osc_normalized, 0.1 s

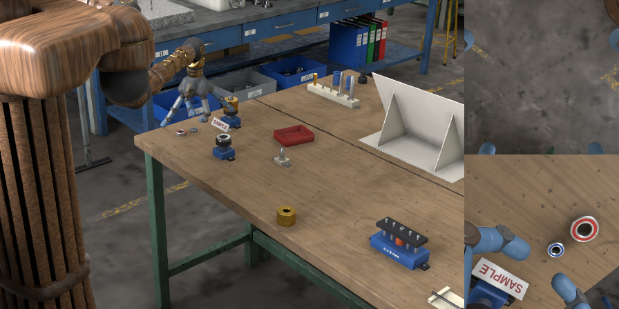R 793 112 64, 2 -1 -100, 38 92 0, 41, tips 0 -31 162, 143 0 160, 0 30 163, -139 -24 161. L 444 576 292, 15 -1 -99, -39 -92 -5, 195, tips 0 110 179, 110 0 179, 0 -110 179, -110 0 179. Base. Camera -981 -1340 1094, 72 52 -46, 59 -81 0

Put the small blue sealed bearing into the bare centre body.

[0.003, 0.001, -0.002, -0.004, -0.003, 0.122, 0.57, 0.000, 0.000, 0.000, 0.000, 0.000, 0.000, 0.000, 0.000, 0.000, 0.004, 0.015, 0.006, -0.001, -0.004, 0.002, 0.000, 0.000, 0.000, -1.00, 0.000, 0.000, 0.000, 0.000, 0.000, 0.000, 0.000, 0.000, 0.000, 0.000, 0.000, 0.000, 0.000, -0.001, -0.001]
